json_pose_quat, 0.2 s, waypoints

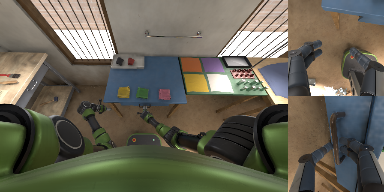R 470 -12 678, 82 -1 -57, 57 -1 82, 15, tips 0 -16 145, 12 16 147, -12 16 147. L 383 364 852, 25 10 -96, 6 -99 -9, 65, tips 0 42 145, 12 -40 146, -12 -40 146. Base. Head 0 63. Camera 95 1 1705, 45 0 -89, 0 -100 0
{"right": {"position": [0.470, -0.012, 0.678], "rotation": [0.329, 0.631, 0.623, 0.325], "gripper": 0.015, "thumb": [0.000, -0.016, 0.145], "index": [0.012, 0.016, 0.147], "middle": [-0.012, 0.016, 0.147]}, "left": {"position": [0.383, 0.364, 0.852], "rotation": [0.046, -0.990, -0.023, -0.129], "gripper": 0.065, "thumb": [0.000, 0.042, 0.145], "index": [0.012, -0.040, 0.146], "middle": [-0.012, -0.040, 0.146]}, "base": [0.000, 0.000, 0.000], "head": [0.001, 1.101]}

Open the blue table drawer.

{"right": {"gripper": 0.006, "thumb": [0.000, -0.011, 0.145], "index": [0.012, 0.011, 0.147], "middle": [-0.012, 0.011, 0.147]}, "left": {"thumb": [0.000, 0.041, 0.145], "index": [0.012, -0.041, 0.146]}, "head": [0.003, 1.100]}
